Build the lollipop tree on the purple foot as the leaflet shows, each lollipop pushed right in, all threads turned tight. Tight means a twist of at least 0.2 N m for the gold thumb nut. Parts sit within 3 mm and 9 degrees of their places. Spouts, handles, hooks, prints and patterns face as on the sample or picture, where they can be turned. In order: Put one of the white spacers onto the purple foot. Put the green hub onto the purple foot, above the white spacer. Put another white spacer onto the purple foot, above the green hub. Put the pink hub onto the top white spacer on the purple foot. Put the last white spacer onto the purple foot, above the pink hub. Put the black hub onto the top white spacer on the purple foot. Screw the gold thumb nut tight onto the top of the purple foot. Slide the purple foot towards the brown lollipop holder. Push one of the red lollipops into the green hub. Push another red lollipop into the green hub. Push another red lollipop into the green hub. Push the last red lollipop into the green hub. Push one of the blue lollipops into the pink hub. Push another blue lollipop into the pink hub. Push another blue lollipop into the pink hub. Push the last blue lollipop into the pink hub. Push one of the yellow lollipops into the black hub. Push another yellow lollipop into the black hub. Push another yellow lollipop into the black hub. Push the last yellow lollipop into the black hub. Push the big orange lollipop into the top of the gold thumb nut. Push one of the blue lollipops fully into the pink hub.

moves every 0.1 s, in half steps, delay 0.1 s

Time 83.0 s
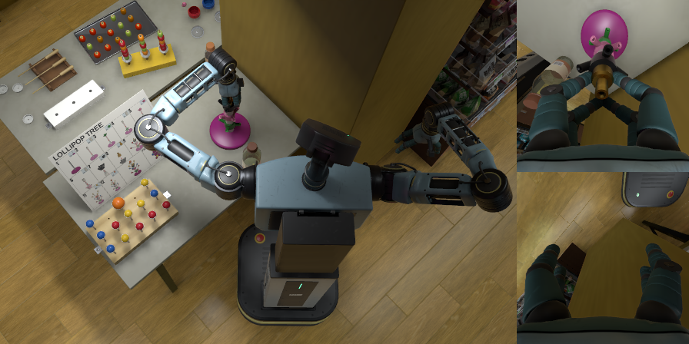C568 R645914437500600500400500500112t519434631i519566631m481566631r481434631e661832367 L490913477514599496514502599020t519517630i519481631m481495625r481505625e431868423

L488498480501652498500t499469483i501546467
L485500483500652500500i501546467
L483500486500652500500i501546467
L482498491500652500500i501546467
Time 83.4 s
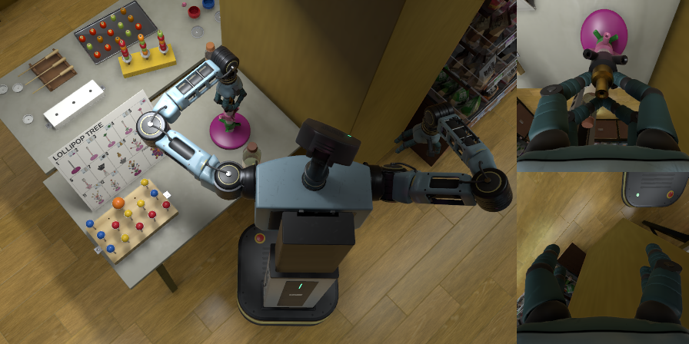C568 R645914437500600500400500500112t519434631i519566631m481566631r481434631e661832367 L488913474507599487582502557020t519517630i519481631m481495625r481505625e433868425

L479498494500652500500i501546467
L480498500500652500500i501546467e505498507
L480500502500652500500i501546467e500494500
L481498508500654500500i501546466
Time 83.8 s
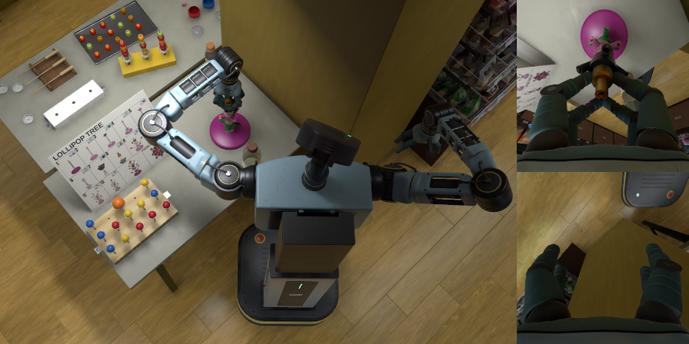C568 R645914437500600500400500500112t519434631i519566631m481566631r481434631e661832367 L485913473495599487598502480020t519517630i519481631m481495625r481505625e434868427

L484498510500654500500i502546466
L486498515500654500500i502546466
L490500515500652500500i502546466
L494500518500652500500i502546466
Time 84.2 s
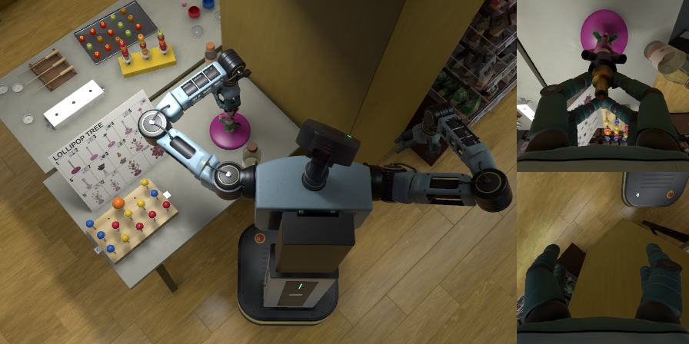C568 R645914437500600500400500500112t519434631i519566631m481566631r481434631e661832367 L482913475487599495552502415020t519517630i519481631m481495625r481505625e433868426

L498500519500652500500i502546466
L502498517500646500500i502546466
L503498512500614500500i502546466e495498491
L504498508500574500500i502546466e495494491
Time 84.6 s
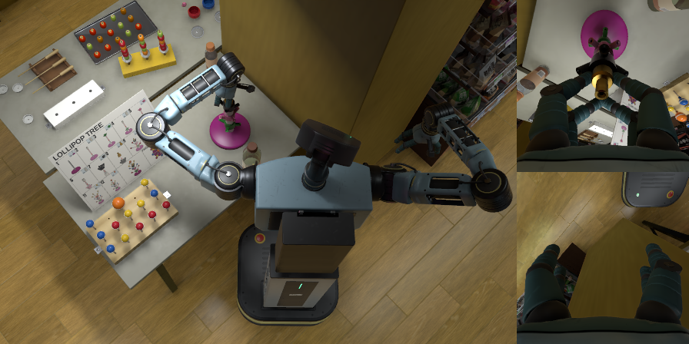C568 R645914437500600500400500500112t519434631i519566631m481566631r481434631e661832367 L481913478487599506474502403020t519517630i519481631m481495625r481505625e432868424

L503498502500538500500i502546466
Li502546466
Li502546466
Li502546466
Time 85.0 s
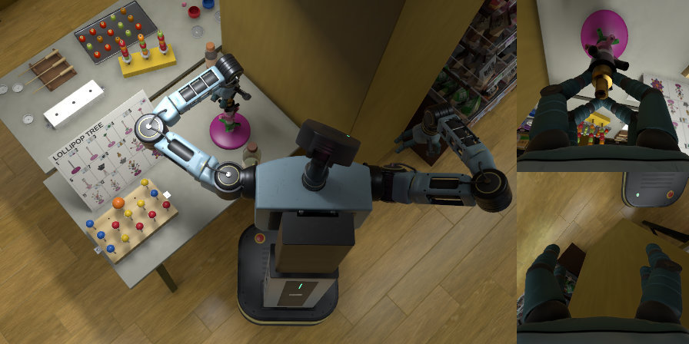C568 R644914437500600500400500500112t519434631i519566631m481566631r481434631e661832367 L482913479490599510445502417020t519517630i519481631m481495625r481505625e431868423

Li502546466
Li502546466
Lt500476489i502538477m500522485r500478485
L500498497500496500500t500491497i501514495m500508496r500492496
L500496497500492500500t500501500i500499500m500499500r500501500
L498496496500484500500t500503500i500497500m500497500r500503500
L498494496500476500500t500505500i500496500m500496500r500504500
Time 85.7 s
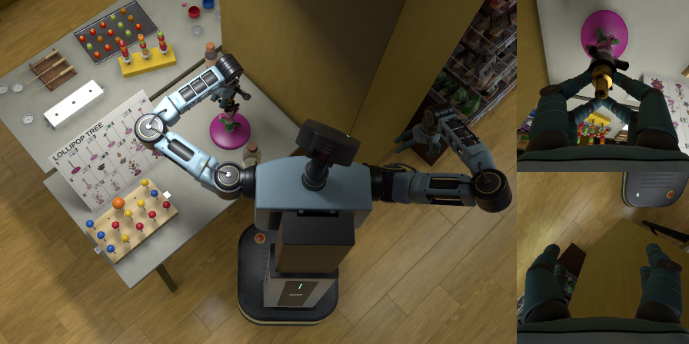C568 R645914437500600500400500500112t519434631i519566631m481566631r481434631e661832367 L482913479490599509445502416023t519519630i519480631m481494626r481506626e431868423

L498492493500454500500t500508500i500493500m500487503r500514503
L497492488500426500500t500508500m500485504r500516504
L498494483500396500500t500503500i500497500m500486504r500514504
L499496482499374502500m500490503r500509503
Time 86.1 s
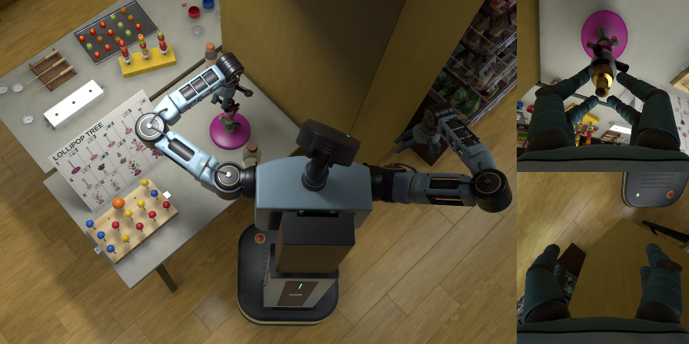C568 R645914437500600500400500500112t519434631i519566631m481566631r481434631e661832367 L481912479488599507464502407037t519527631i519474631m481484628r481517628e432867424

L503498480499360502500r500506502
L506500479500354500500m500496501
L508500481500352500500r500502500e505494507
L511500483500350500500
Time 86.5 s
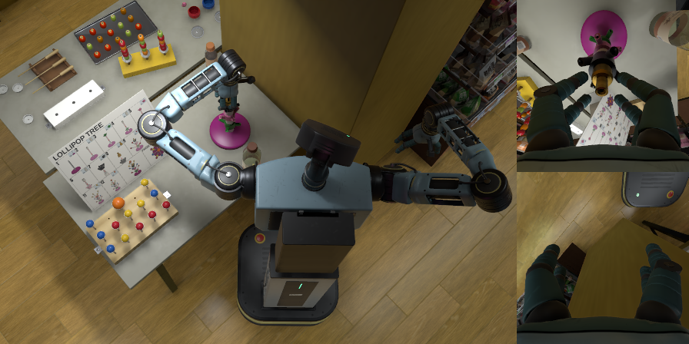C568 R645914437500600500400500500112t519434631i519566631m481566631r481434631e661832367 L482911476486599497533502405038t519527631i519473631m481474631r481526631e433868426

L514498485500350500500
L517500488500350500500
L519500492500350500500
L520500498500350500500
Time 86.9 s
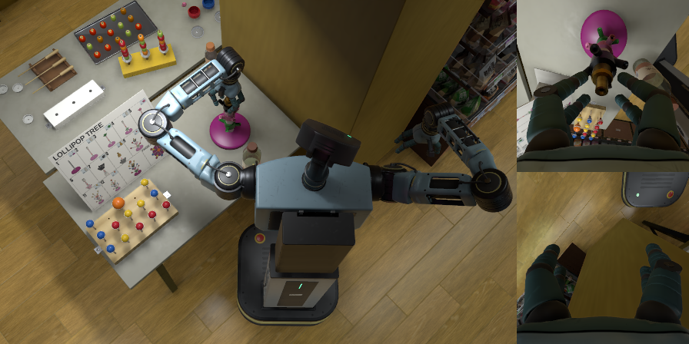C568 R645914437500600500400500500112t519434631i519566631m481566631r481434631e661832367 L484911473493599488591502458038t519527631i519473631m481473631r481527631e434867427

L519500502500350500500
L518498506500350500500
L517498508500350500500e493498489
L514498511500350500500e490492484
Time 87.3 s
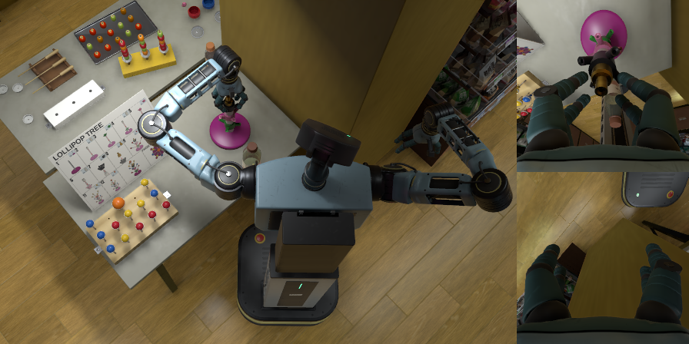C568 R645914437500600500400500500112t519434631i519566631m481566631r481434631e661832367 L487911473503599487593502536038t519527631i519473631m481473631r481527631e433868426

L510498513498352499500
L508498516500352500500
L504500518500350500500
L499500517500350500500
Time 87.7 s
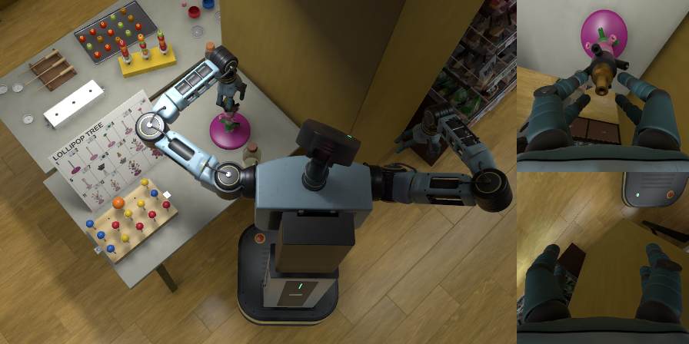C568 R645914437500600500400500500112t519434631i519566631m481566631r481434631e661832367 L489911476512599493540502592038t519527631i519473631m481473631r481527631e432867424

L496498518501350498500
L492498517501350498500
L489498514501350498500
L486500512500350500500e495490491
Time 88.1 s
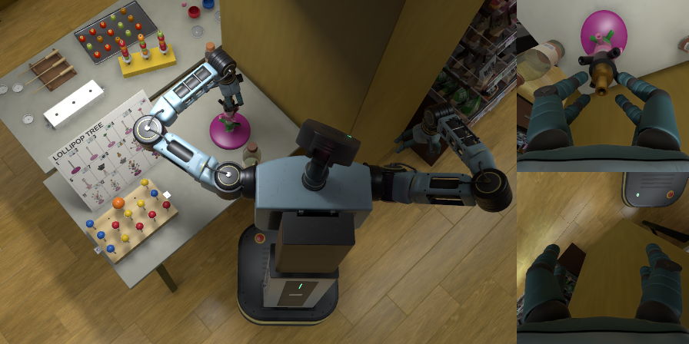C568 R645914437500600500400500500112t519434631i519566631m481566631r481434631e661832367 L489911479513599504462502592038t519527631i519473631m481473631r481527631e430867421

L484500508500350500500
L481500505500350500500
L480502502501350498500
L481504498501358498500t500495500i500507499m500506500r500494500
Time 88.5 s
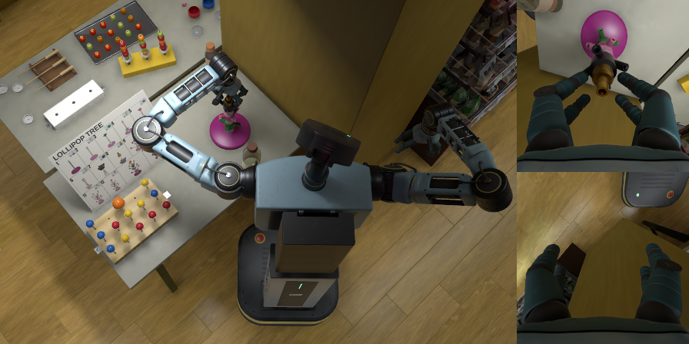C568 R645914437500600500400500500112t519434631i519566631m481566631r481434631e661832367 L487911481506599512407501537038t519527631i519473631m481473631r481527631e430866420

L485504496501390498500t500489500i500513499m500512500r500488500
L490504497500428500500t500489501i500512500m500512500
L494502498500462500500t500497500i500506499m500506499r500494499
Lt500487494i500523490m500520491r500480491
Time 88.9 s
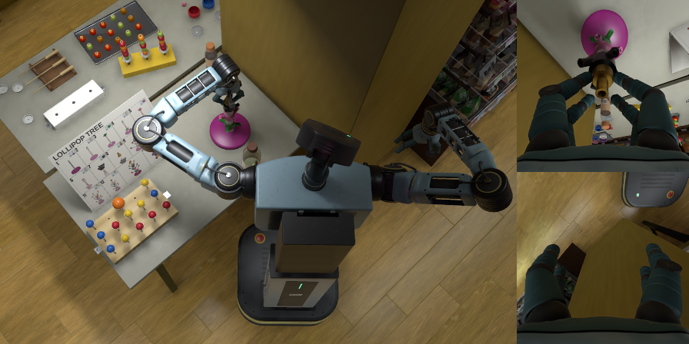C568 R645914437500600500400500500112t519434631i519566631m481566631r481434631e661832367 L484912481498599514404502473024t519520631i519480631m481482631r481518631e430866421

Lt500476486i500538476m500533478r500467478
Lt500472484i500543470m500535474r500465474
Lt500470484i500545469m500529478r500471478
Lt500470484i500545469
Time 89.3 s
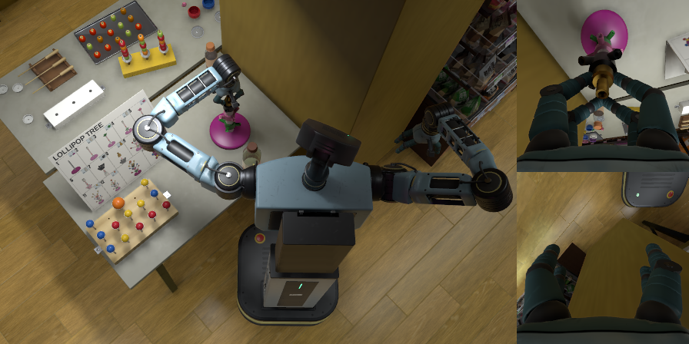C568 R645914437500600500400500500112t519434631i519566631m481566631r481434631e662832367 L484912481497599514406502466020t519518629i519482630m481495625r481505625e430866421

L500498497500506500500i500545468m500529478
L503498500500532500500
L507498501500564500500
L513498500500598500500
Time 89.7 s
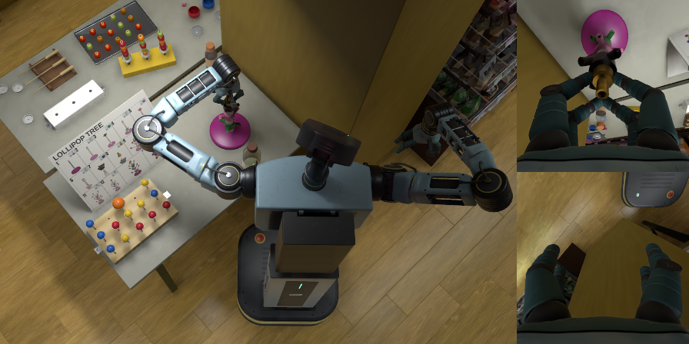C568 R645914437500600500400500500112t519434631i519566631m481566631r481434631e661832367 L484912481498599514404502474020t519518629i519482631m481495626r481505625e430866421

L517498498500622500500e498498496
L516498495500638500500
L517498491502646501500
L517498488502648501500
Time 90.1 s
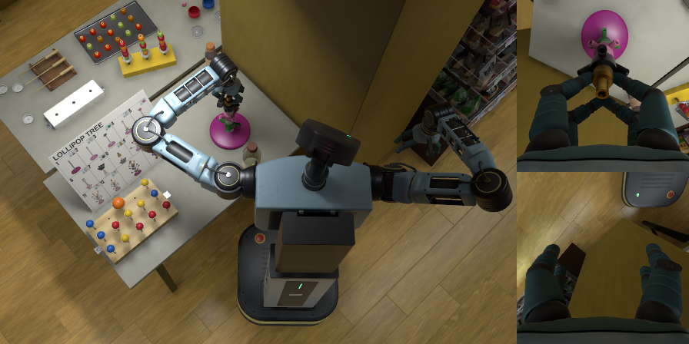C568 R645914437500600500400500500112t519434631i519566631m481566631r481434631e661832367 L487912481507599512407502536020t519518629i519482631m481495626r481505625e430867420

L514498485502648501500
L511498483500648500500
L508498481500648500500
L506500479500650500500e510498516
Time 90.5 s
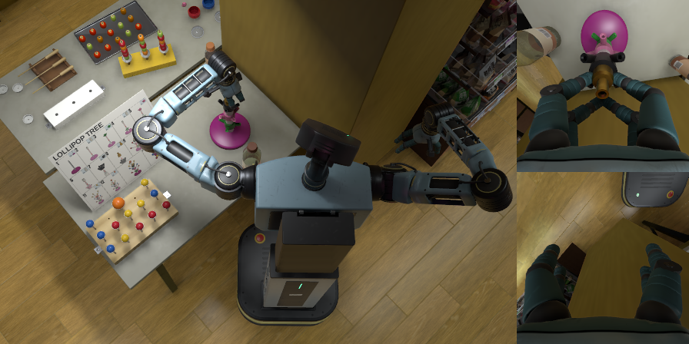C568 R645914437500600500400500500112t519434631i519566631m481566631r481434631e661832367 L489912479513599504460502592020t519518629i519482631m481495626r481505625e430867421

L502498478501650498500
L497498478501650498500
L493498479501648498500
L491498483500648500500
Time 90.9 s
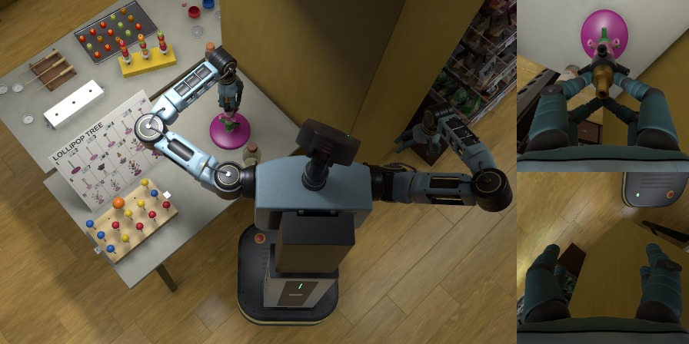C568 R645914437500600500400500500112t519434631i519566631m481566631r481434631e661832367 L489912476512599493538502593020t519518629i519482631m481495626r481505625e431868423

L488498483500648500500
L485498486500648500500
L483498489500648500500e510496513
L482498494500648500500e507494511
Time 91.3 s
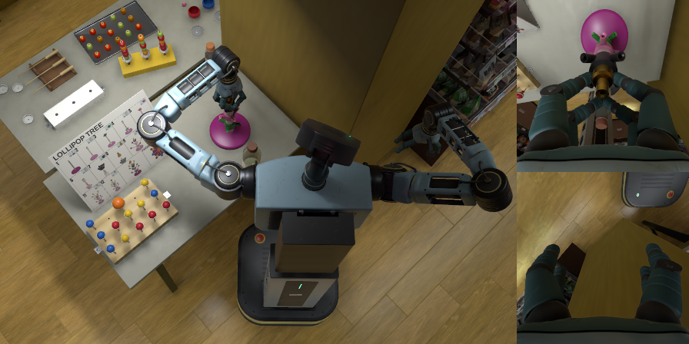C568 R644914437500600500400500500112t519434631i519566631m481566631r481434631e661832367 L487913473504599486592502539020t519518629i519482631m481495626r481505625e433868426

L482500496501648498500e505496507
L482498501500650500500e502494501
L482498504500648500500
L484498508500644500500
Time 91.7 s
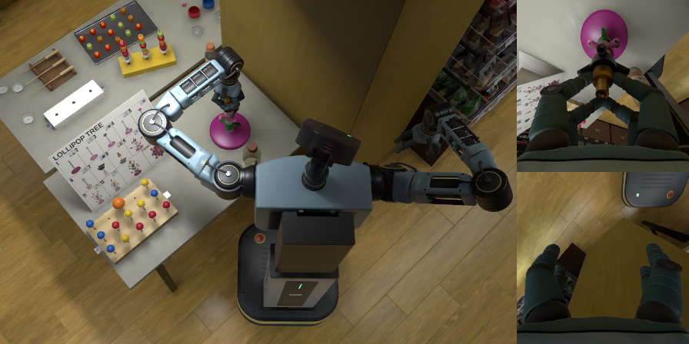C568 R644914437500600500400500500112t519434631i519566631m481566631r481434631e662832367 L484913473493599488592502461020t519518629i519482631m481495626r481505625e434868427

L487498510500638500500
L490498510500624500500
L493498509500610500500
L495498509500600500500
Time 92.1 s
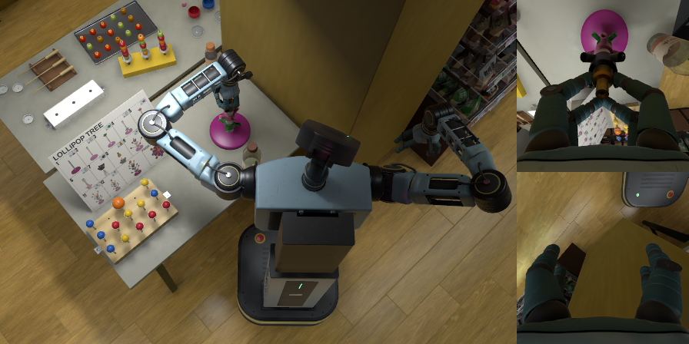C568 R644914437500600500400500500112t519434631i519566631m481566631r481434631e661833367 L482913475486599496544502410020t519518629i519482631m481495626r481505625e433868426

L497498510500596500500
L498498509500594500500
L500498510500594500500
L501498508500592500500e493494489
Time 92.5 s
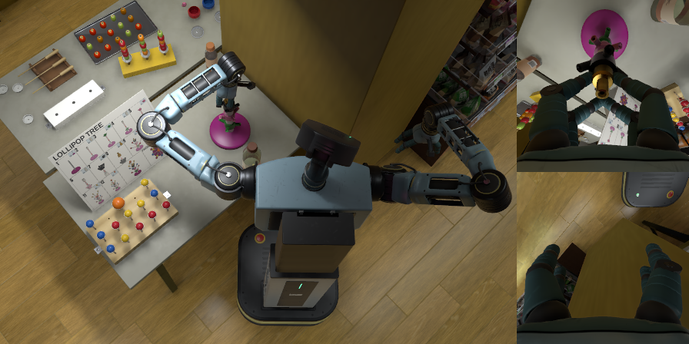C568 R645914437500600500400500500112t519434631i519566631m481566631r481434631e661833367 L481913477486599503493502400020t519518629i519482631m481495626r481505625e433868425

L503498510500588500500
L502498507500570500500
L502498504500548500500
L502498501500528500500
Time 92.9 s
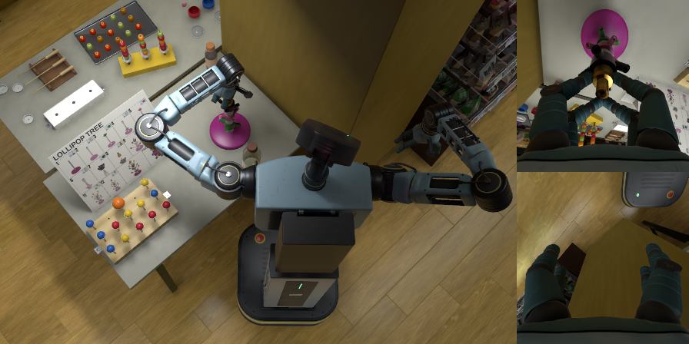C568 R645914437500600500400500500112t519434631i519566631m481566631r481434631e661832367 L482913479489599509451502413020t519518629i519482631m481495626r481505625e432867424

hold
hold
L500498497
hold
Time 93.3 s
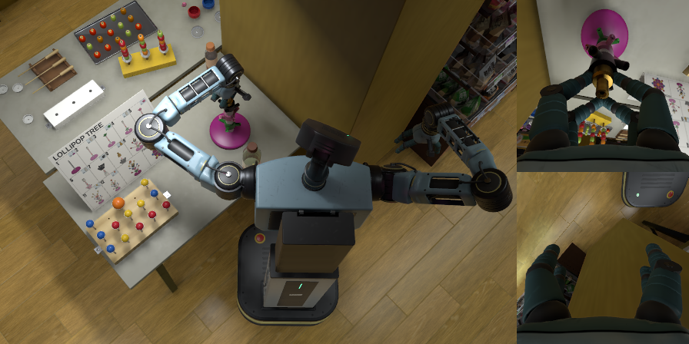C568 R645914437500600500400500500112t519434631i519566631m481566631r481434631e661832367 L482913480489599510444502417020t519518629i519482631m481495626r481505625e431868423

hold
L500498497498496499500t500484494i500526488m500516491r500484491
L498496496498490499500t500501500i500501500m500499500r500499500
L498494496500484500500t500502500i500498500m500498500r500502500
L498494493500476500500t500504500i500496500m500496500r500504500
L496492492500454500500t500507501i500494500m500488502r500512502
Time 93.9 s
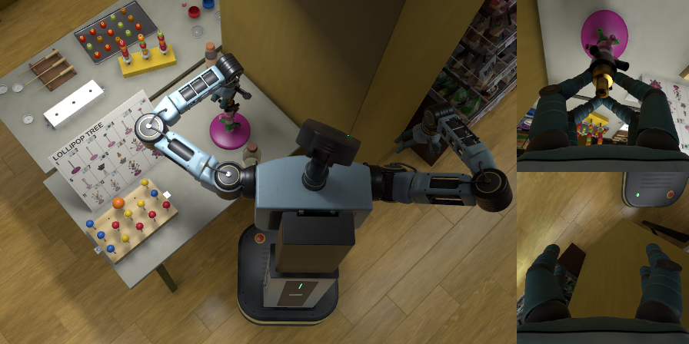C568 R645914437500600500400500500112t519434631i519566631m481566631r481434631e661832367 L482912479489599509448502414025t519521630i519479631m481493626r481507626e431867423

L497492488500426500500t500508501i500493500m500485504r500515504
L497494485500396500500t500504501i500495500m500485504r500514504
L499498482500374500500i500498500m500490503r500510503
L503500480500360500500m500494501r500507501
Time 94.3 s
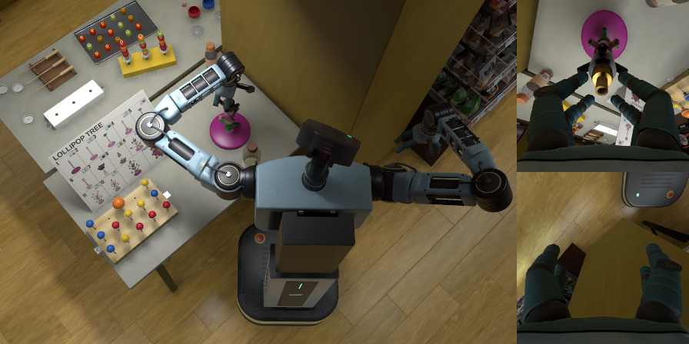C568 R645914437500600500400500500112t519434631i519566631m481566631r481434631e661832367 L481911478487599504486502401039t519528631i519473631m481478630r481521630e432867424

L506500479500354500500m500496501r500504501e510496513
L509498482500352500500
L511498483500350500500r500502500
L514498485500350500500m500499500r500501500
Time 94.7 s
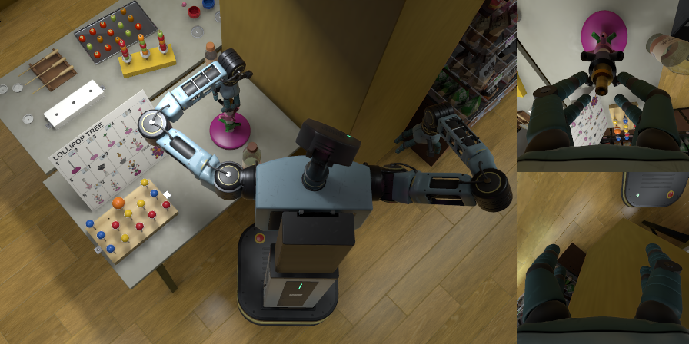C568 R645914437500600500400500500112t519434631i519566631m481566631r481434631e661832367 L482911475488599494559502419038t519527631i519473631m481474631r481526631e433867426

L517500488500350500500
L519500492500350500500
L520500498500350500500e497496495
L520498500498350499500
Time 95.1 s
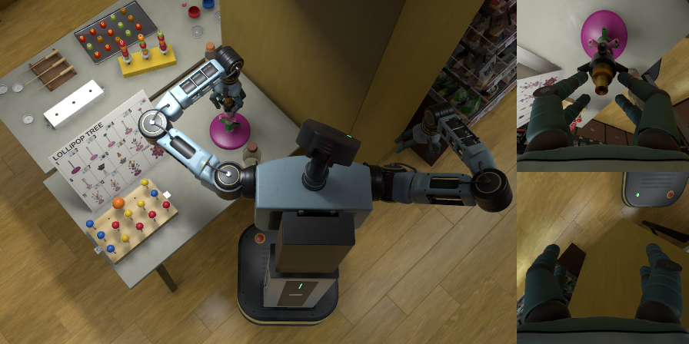C568 R645914437500600500400500500112t519434631i519566631m481566631r481434631e661832367 L485911473496599487599502486038t519527631i519473631m481473631r481527631e434868427

L516498505498350499500
L517500508500350500500
L514500511500350500500
L512498514500352500500
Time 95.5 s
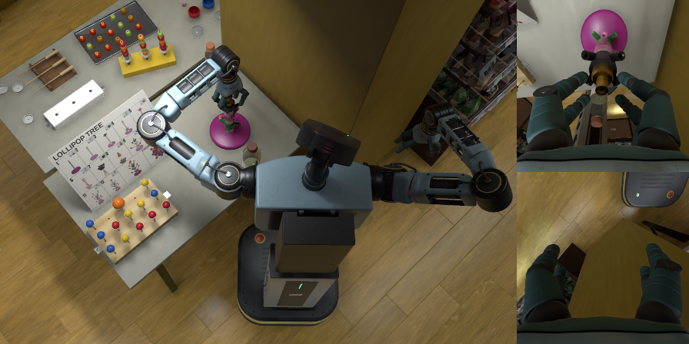C568 R645914437500600500400500500112t519434631i519566631m481566631r481434631e661832367 L488911474507599488579502562038t519527631i519473631m481473631r481527631e433867425

L508498516500352500500
L502498517500350500500e491496485
L499500517500350500500e491494485
L496500518501350498500e489492481
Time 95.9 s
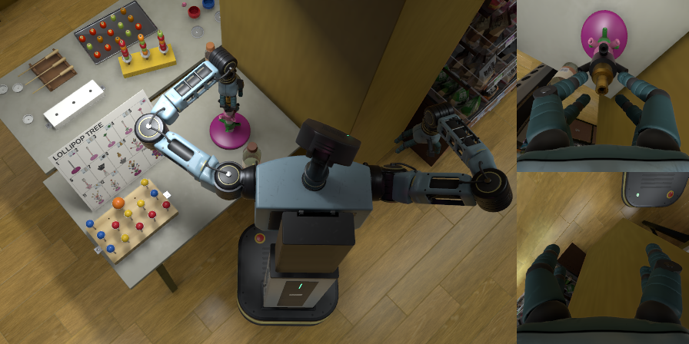C568 R645914437500600500400500500112t519434631i519566631m481566631r481434631e662832367 L490911477513599498501502600038t519527631i519473631m481473631r481527631e431867423

L492500517501350498500
L489498514501350498500
L486498512500350500500
L484498508500350500500
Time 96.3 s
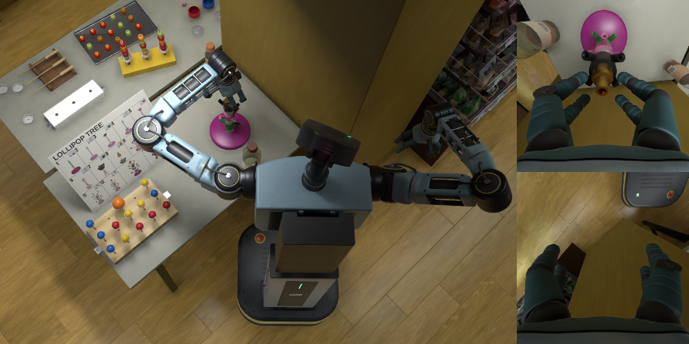C568 R645914437500600500400500500112t519434631i519566631m481566631r481434631e661832367 L488911480512599508436502577038t519527631i519473631m481473631r481527631e430867421

L482500506500350500500
L480502502501350498500
L481504498501358498500t500494500i500506500m500506500r500494500e503496505
L485504496501390498500t500488500i500512500m500512500r500488500e503494505
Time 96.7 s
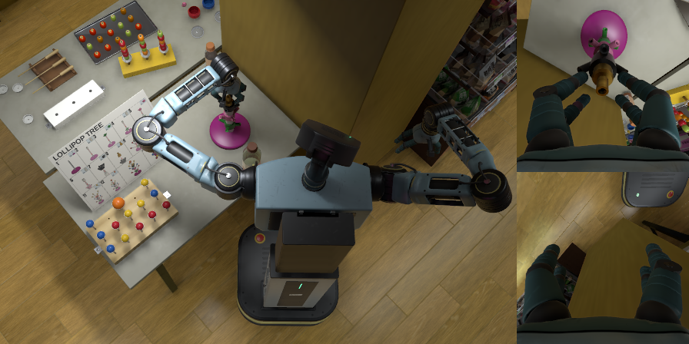C568 R645914437500600500400500500112t519434631i519566631m481566631r481434631e661832367 L486912481503599514400502508038t519527631i519473631m481473631r481527631e430866421

L490504497500428500500t500488500i500512500m500512500r500488500e502494504
L494502498500462500500t500492497i500513496m500513496r500487496
Lt500482491i500529485m500526486r500474486
Lt500473484i500542472m500536474r500464475
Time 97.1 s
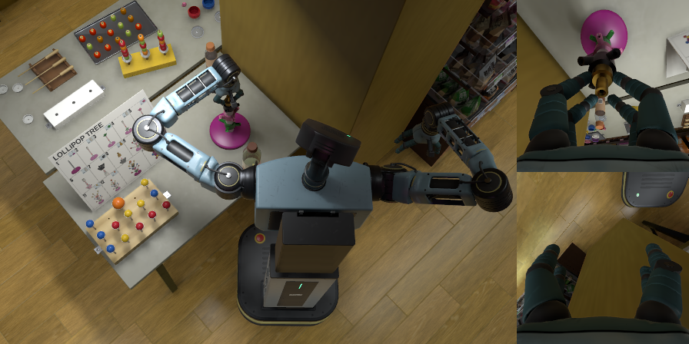C568 R645914437500600500400500500112t519434631i519566631m481566631r481434631e662832367 L484912481497599514405502468022t519519631i519480632m481487629r481512629e430866421

Lt500472484i500542471
Lt500472484i500542470m500527480
L500498497i500543470
L501498498500504500500
L503498500500520500500
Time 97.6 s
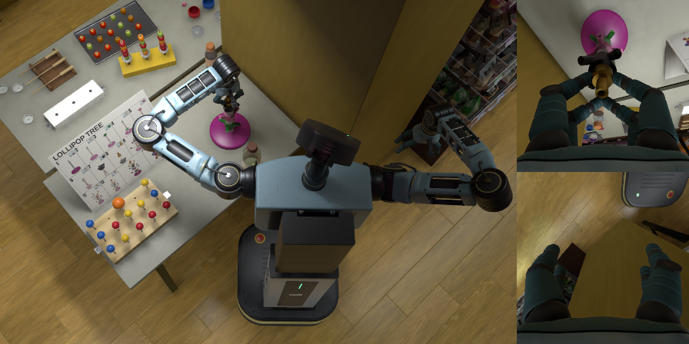C568 R645914437500600500400500500112t519434631i519566631m481566631r481434631e661832367 L484912481497599514406502466020t519518629i519481631m481495625r481505625e430866421

L506498499500542500500
L508498499500564500500
L511498499500580500500
L511498499500590500500
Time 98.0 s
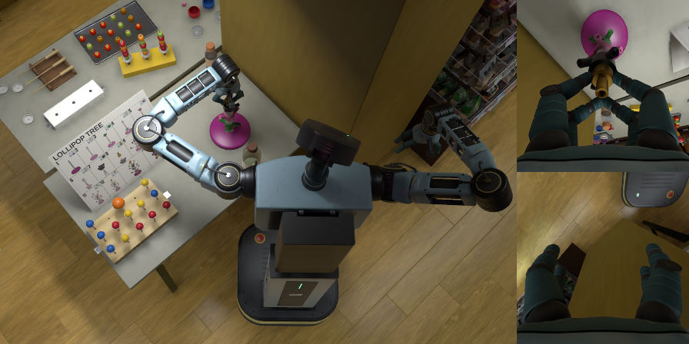C568 R645914437500600500400500500112t519434631i519566631m481566631r481434631e661832367 L484912481500599514402502483020t519518629i519481631m481495625r481505625e430866421

L512498497502594501500
L512498494502596501500
L512498494500596500500
L512498491500596500500e502496501
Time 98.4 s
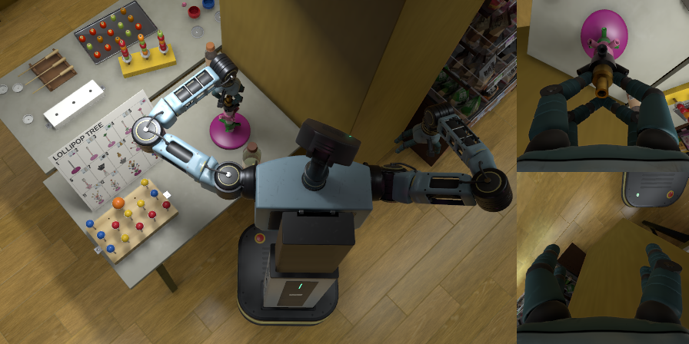C568 R645914437500600500400500500112t519434631i519566631m481566631r481434631e661832367 L486912481506599513405502531020t519518629i519481631m481495625r481505625e429867420

L510498490500596500500
L510498490502596501500
L509498489502596501500
L507498488500596500500
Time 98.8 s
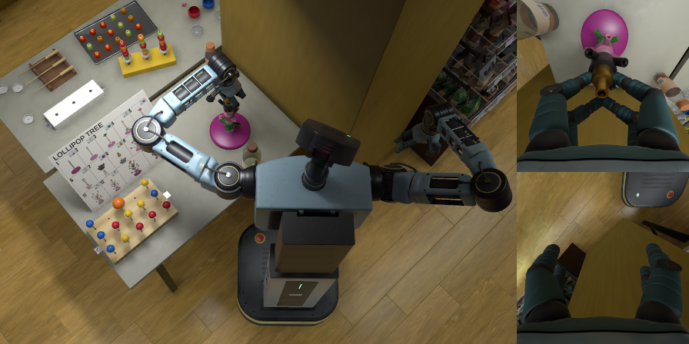C568 R644914437500600500400500500112t519434631i519566631m481566631r481434631e661832367 L488913480512599508433502574020t519518629i519481631m481495625r481505625e430867420

L505498487500596500500
L504498485500596500500
L502498484502596501500
L502498484502596501500
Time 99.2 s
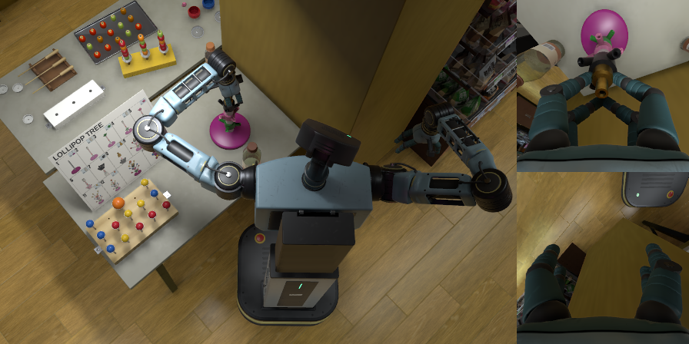C568 R645914437500600500400500500112t519434631i519566631m481566631r481434631e661832367 L489913478514599501478502597020t519518629i519481631m481495625r481505625e430867422

L500498484500596500500
L497498485500596500500e507496511
L497498485500596500500
L495498486500596500500
